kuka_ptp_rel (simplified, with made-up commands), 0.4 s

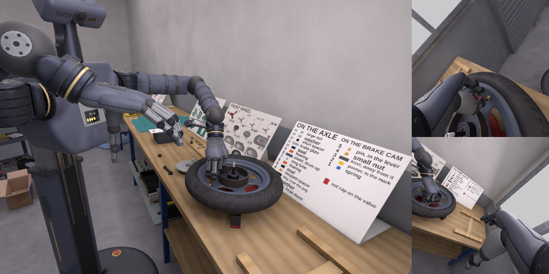R joints 85 79 -60 126 91 -60 15, 470 -241 367, 21 15 -97, 79 55 26, 96, tips 15 -11 124, 21 103 125, 4 105 126, -13 105 122, -28 103 103. L joints 87 50 -103 108 94 -40 -17, 490 119 122, 0 0 -100, -34 94 1, 1, tips 15 -42 124, 24 -54 124, 6 -61 124, -10 -41 57, -22 -41 52. Torso joints 713. Base. Camera 694 -568 523, -29 89 -34, 95 32 2

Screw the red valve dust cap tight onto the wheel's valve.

R: PTP_REL {A1 -0.02, A2 0.02, A3 -0.01, A4 -0.03, A5 0.02, A6 0.03, A7 -0.05}
L: PTP_REL {A1 -3.10, A2 -2.58, A3 4.80, A4 -6.95, A5 14.53, A6 -8.61, A7 -26.59}
L: GRIP(0.0)
L: SET_thumb({thumb_x 0.1, thumb_y -1.2, thumb_z -0.7})
L: SET_middle({middle_x 0.1, middle_y 1.4, middle_z -0.9})
L: SET_little({little_x -0.7, little_y -1.4, little_z -1.3})
